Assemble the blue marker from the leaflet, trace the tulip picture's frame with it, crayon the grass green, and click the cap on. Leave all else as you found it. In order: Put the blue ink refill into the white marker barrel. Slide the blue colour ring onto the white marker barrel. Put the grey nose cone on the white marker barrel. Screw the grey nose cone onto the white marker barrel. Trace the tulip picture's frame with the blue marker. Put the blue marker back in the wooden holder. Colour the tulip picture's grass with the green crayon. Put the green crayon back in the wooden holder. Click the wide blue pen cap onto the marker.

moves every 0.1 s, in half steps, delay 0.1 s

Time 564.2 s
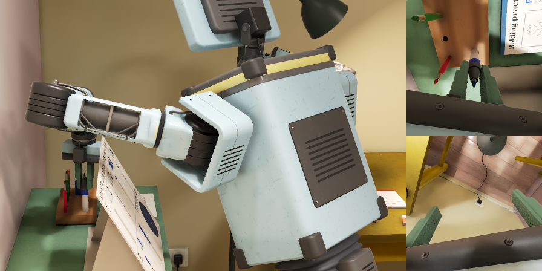C516 R540646799500600500435500424110e613602778 L423661676499600501598501482018e420585602

hold
L501506498501500498500
L501502498501500498510
L501500498501500498508
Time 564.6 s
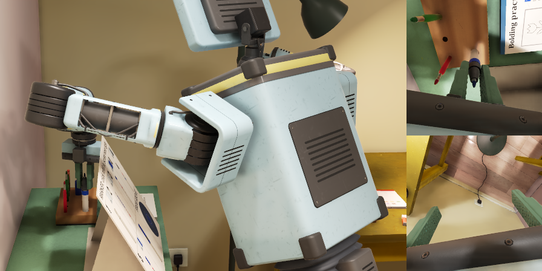C516 R540646799500600500435500424110e613602778 L423661676500600501598501481024e420585602

hold
hold
L500500500498494499500
L500500500498456499500
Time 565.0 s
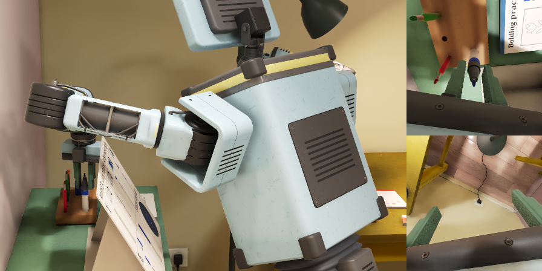C516 R540646799500600500435500424110e613602778 L423661675500600501599500483026e420585601

L500500500500414500500e502490501
L500500500500394500500
L500500500500390500500
L500502500500388500500e502492505
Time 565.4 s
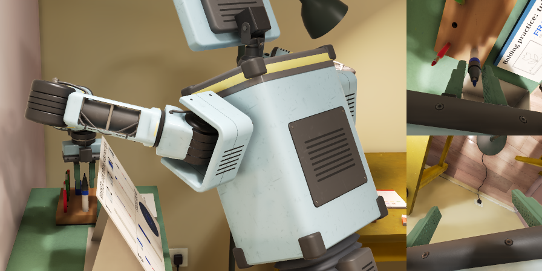C516 R540646799500600500435500424110e613602777 L423661676500600501586499551026e420584602

L500500500500388500500
L500500500500390500500
L500500500500390500500e503488503
L500500500500390500500
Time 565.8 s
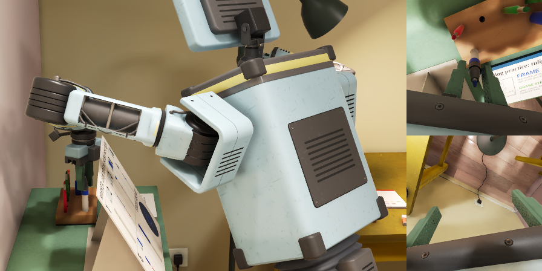C516 R540646799500600500435500424110e613602778 L423661676500600501522499598026e420582602

L500500500500390500500
L500500500500390500500
L500500500498398499474e503488508
L500500500498434499500
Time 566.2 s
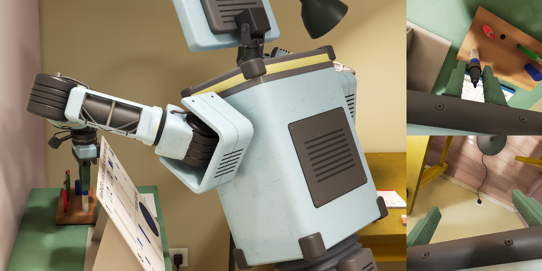C516 R540646799500600500435500424110e613602778 L423661676500600501446499584023e421580603

hold
hold
hold
hold
L500506500500530500500
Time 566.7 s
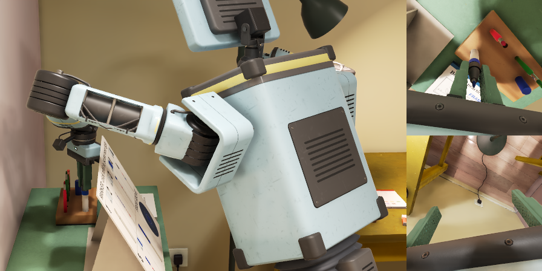C516 R540646799500600500435500424110e613602778 L423661676500600500437500578018e421579604

L500510500500564500500
L500512500500590500500
L500512500500606500500e497510497
L500512500501614498500e498508495
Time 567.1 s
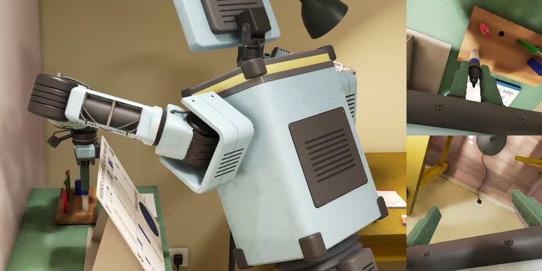C516 R540646799500600500435500424110e613602778 L423661676500600500492500600018e421581603

L500512500501616498500e497512497
L501512498501616498500e497512497
L501512498501616498500
L503512499500616500500
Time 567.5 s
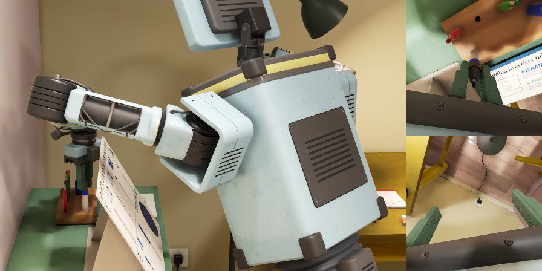C516 R540646799500600500435500424110e613602778 L423661676500600500569500572018e420582603

L503512499500614500500
L501512498499616497500e497514497
L500512500499608497500e498508499
L500512500499576497500
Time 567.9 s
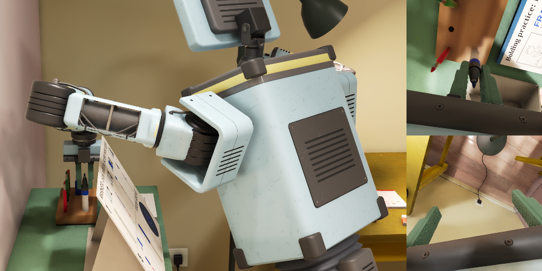C516 R540646799500600500435500424110e613602778 L423661676499600501600501499018e420584602

L500512500499540497500
L500512500499516497500
hold
hold
